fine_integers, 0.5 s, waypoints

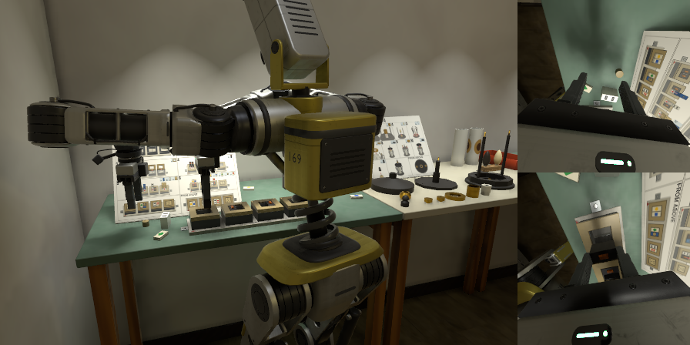R 315 153 112, 0 0 -100, 97 -22 0, 44. L 379 351 102, 0 0 -100, 91 -42 0, 59. Base. Camera -609 461 429, 85 -45 -26, -48 -88 -2
31474,15259,11193,-24552,-19536,-37,4396,37940,35060,10168,26449,16897,-33,5908,0,0,0

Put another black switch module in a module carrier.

31289,15146,10180,-24473,-19644,-34,3296,37938,35062,10172,26447,16898,-32,5908,6,-4,-3
